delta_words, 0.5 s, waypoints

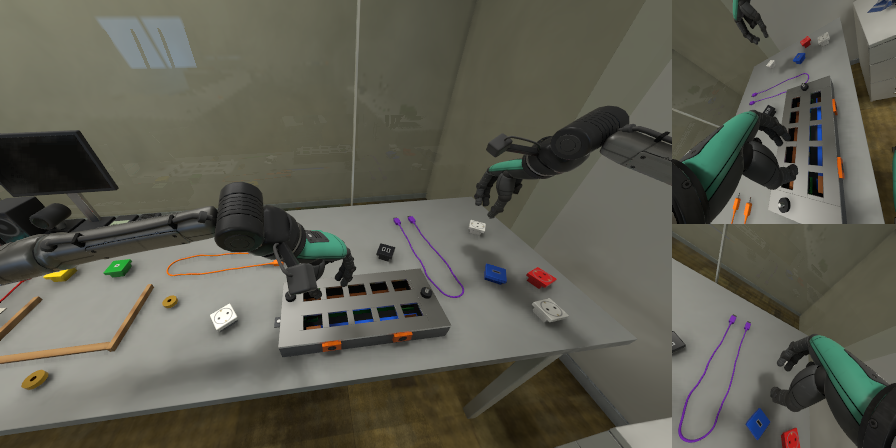R 348 291 438, -1 100 1, 10 -1 100, 33, tips 15 23 125, 24 71 125, 7 71 125, -10 40 66, -21 39 60. L -17 343 259, 1 100 0, -80 1 -60, 38, tips 15 -21 124, 24 -73 125, 6 -73 125, -10 -41 66, -21 -39 59. Base. Head 5 29. Camera 1280, -1 61 79, 100 1 0

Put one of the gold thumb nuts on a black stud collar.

R right 0 tipaway 0 open 1t500500500i500500500m500500500r500500500l500500500 L left 203 down 24 near 40 tipaway 0 open 1t500500500i500500500m500500500r500500499l500500501 B500500500
